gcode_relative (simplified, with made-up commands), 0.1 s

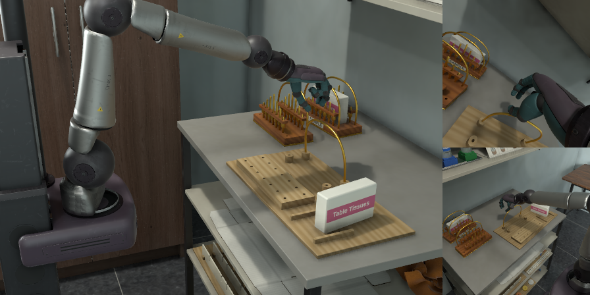R 634 9 172, 34 2 -94, 94 5 34, 22, tips 15 28 124, 24 65 125, 6 65 125, -10 40 66, -21 39 60. Base. Camera -50 -1225 668, 30 86 -41, 94 -33 0

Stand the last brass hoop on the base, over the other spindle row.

G91 G1 X-3.9 Y-14.8 Z0.2 A0.2 B-0.3 C-0.3 S21.7
